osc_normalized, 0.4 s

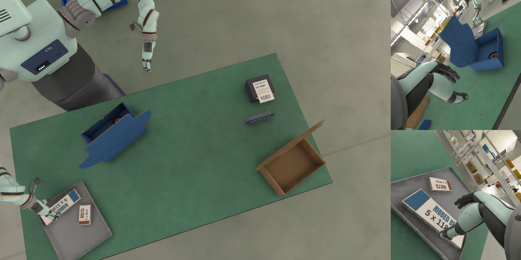R 617 -421 71, 0 1 -100, 100 -4 -1, 70, tips 13 -2 105, 18 81 106, 3 81 105. L 447 321 242, 12 -12 -98, -69 70 -17, 36, tips 12 -14 105, 18 -64 105, 4 -63 105. Base. Camera 999 100 1259, -18 17 -97, 67 74 0

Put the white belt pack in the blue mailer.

[0.004, -0.006, -0.016, 0.000, 0.000, 0.000, -0.72, 0.000, 0.000, 0.000, 0.000, 0.000, 0.000, 0.000, 0.000, 0.000, 0.000, 0.000, 0.001, 0.000, 0.000, 0.000, 0.10, 0.000, 0.000, 0.000, 0.000, 0.000, 0.000, 0.000, 0.000, 0.000, 0.000, 0.000, 0.000]
